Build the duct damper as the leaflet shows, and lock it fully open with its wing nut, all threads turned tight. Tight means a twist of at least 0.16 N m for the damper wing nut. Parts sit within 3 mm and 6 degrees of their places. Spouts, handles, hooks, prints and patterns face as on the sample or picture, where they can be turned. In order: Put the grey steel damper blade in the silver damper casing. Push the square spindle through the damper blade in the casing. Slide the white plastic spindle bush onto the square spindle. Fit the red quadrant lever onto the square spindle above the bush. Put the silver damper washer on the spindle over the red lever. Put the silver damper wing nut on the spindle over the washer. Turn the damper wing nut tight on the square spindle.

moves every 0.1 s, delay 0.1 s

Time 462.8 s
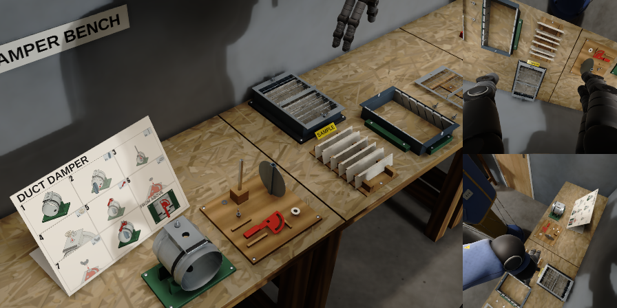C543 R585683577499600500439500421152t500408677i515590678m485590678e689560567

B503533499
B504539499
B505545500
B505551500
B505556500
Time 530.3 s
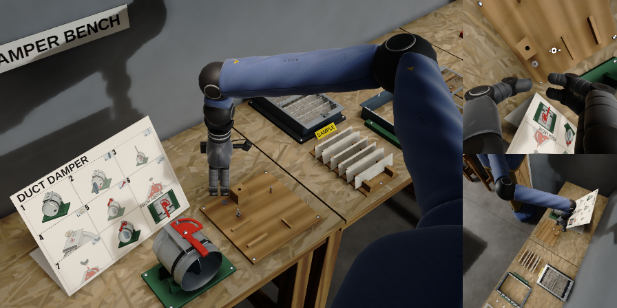C543 R491768511500600500493500400024t500476659i515522660m485522661e582639465

R502525506501512499500
R500516501
R501506498
R501501498
hold
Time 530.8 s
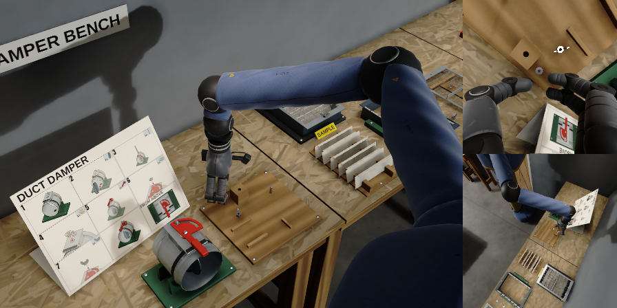C543 R492779513501600500478500402024t500476659i515522660m485522661e577646466

hold
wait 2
R500502498t500501499m500498499
R501508498t500504498i500497499m500496498
R502514499500500501500t500502499i500499500m500498499
R502518500t500504499i500497499m500497499
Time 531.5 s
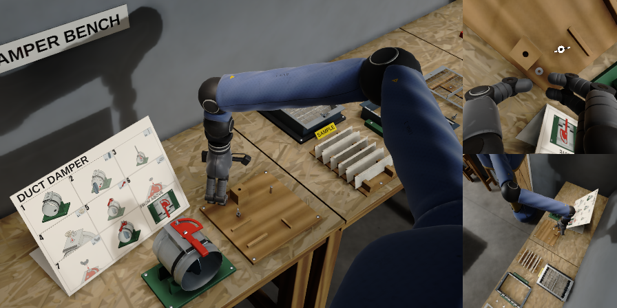C543 R492781513501600500479500402023t500477658i515522660m485521660e577647466

R502517499501500501500t500506498i500495498m500495498
R500513498t500500501i500499500m500499500e494508499
R500508498t500502500i500497500m500498500e491505500
R500504498t500497502i500501502m500503502
R500501498
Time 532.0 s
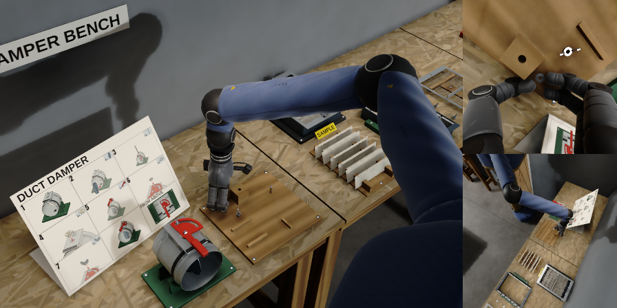C543 R492789514500600501479501402015t500480657i515519659m485517659e576650465

Rm500502501
Ri500501500
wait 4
R500497498
hold
hold
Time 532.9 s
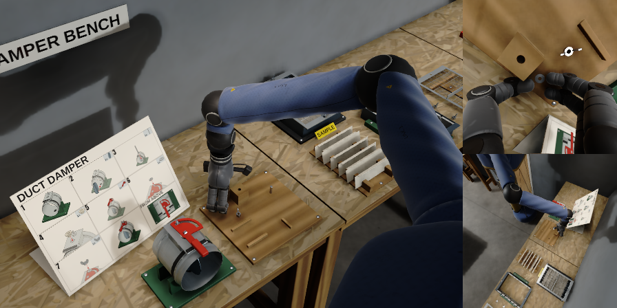C543 R492790514500600501479501402018t500479659i515519660m485519660e576651465

hold
hold
R501498499
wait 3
Rt500506500i500495500m500495500
hold
Ri500495500m500495500
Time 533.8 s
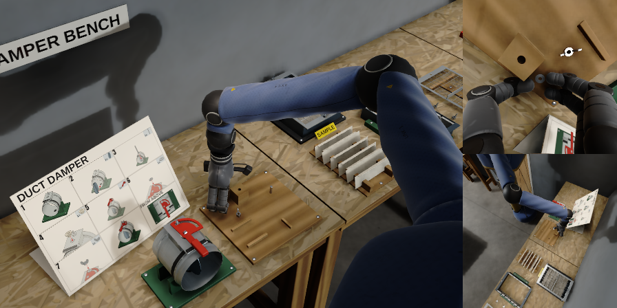C543 R492789514500600501479501402017t500480659i515519660m485519660e576651465

Rt500504500i500495500m500495500
Rt500503500i500495500m500495500
Rt500503500i500495500m500495500
Rt500504500i500495500m500495500
Rt500504500i500496500m500496500
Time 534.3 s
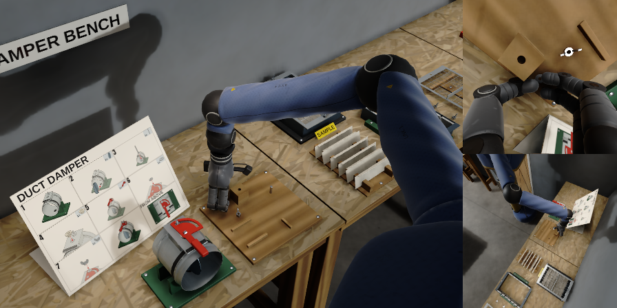C543 R492789514500600501479501402002t500487659i515511660m485511660e576651465

Rt500504500i500497500
Rt500501499m500499499
Rt500502498i500497499m500497499
hold
Rt500502499
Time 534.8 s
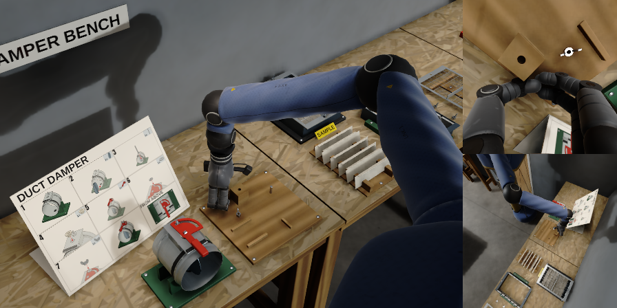C543 R492789514500600501479501402000t500491658i515506660m485506659e576651465

R500497498t500500499i500500499m500500499
R500496498t500495500i500506500m500506500
R499496498t500490501i500512501m500512501
Rt500489501i500513501m500513501
Rt500492501
hold
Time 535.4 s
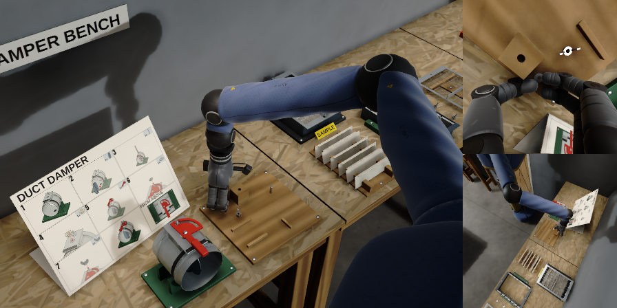C543 R492789514500600501479501402009t500483658i515515660m485515660e576650465

hold
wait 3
R501499499
R502500500
R502501499
R501500499
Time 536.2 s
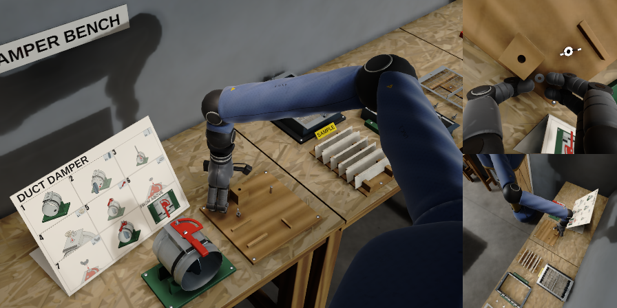C543 R492789514500600501479501402018t500479658i515519660m485519660e576650465

hold
hold
hold
Rt500506500i500495500m500495500
R500499498
Ri500495500m500495500
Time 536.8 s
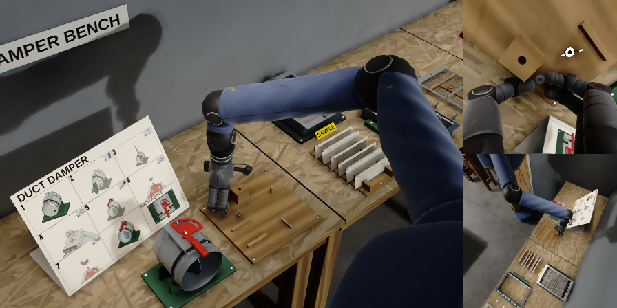C543 R492790514500600501479501402014t500481659i515518660m485517660e576651465

Rt500504500i500495500m500495500
Rt500498500i500501500m500495500
Rm500495500
Ri500500499m500495500
Rt500501500i500499500m500500499
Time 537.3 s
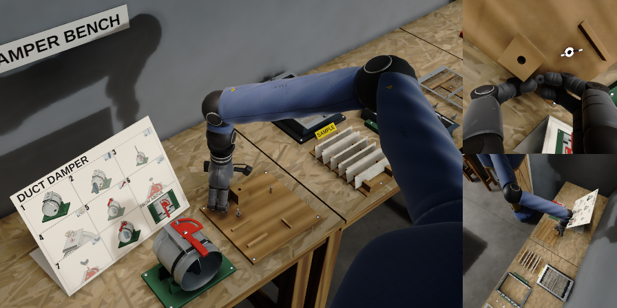C543 R492790514500600501479501402008t500483658i515516660m485510660e576651465

Rt500503499i500497499m500500499
Rt500504499m500500499
Ri500497499
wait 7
R500496498
R500493498
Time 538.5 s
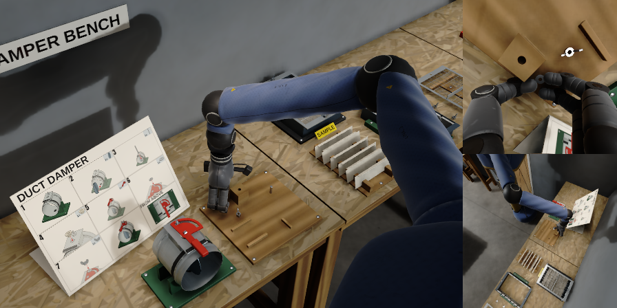C543 R492790514500600501479501402006t500484659i515516660m485509659e576651465

R500487499
R500481498
R498470495500501500500
R497460490
R494452486500501500500
